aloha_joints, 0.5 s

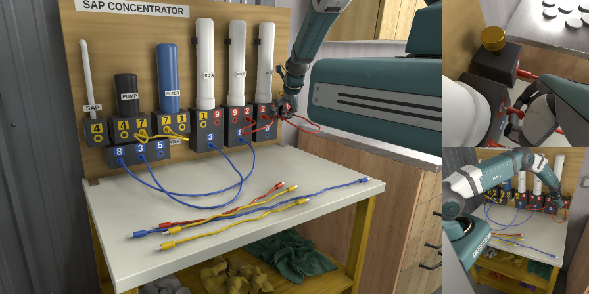R joints 26 73 59 24 85, 733 -283 146, 51 42 -75, -6 -85 -52, 1, tips 17 35 106, 18 57 108, 6 45 63. Torso joints 877. Camera -136 478 404, 82 -48 -32, -51 -86 1
[0.445, 1.270, 1.034, 0.417, 1.479, 0.01, 0.017, 0.035, 0.106, 0.018, 0.057, 0.108, 0.006, 0.045, 0.063, 0.877]

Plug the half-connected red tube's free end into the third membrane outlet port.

[0.457, 1.220, 1.148, 0.350, 1.480, 0.08, 0.016, 0.030, 0.108, 0.018, 0.061, 0.108, 0.006, 0.044, 0.063, 0.877]
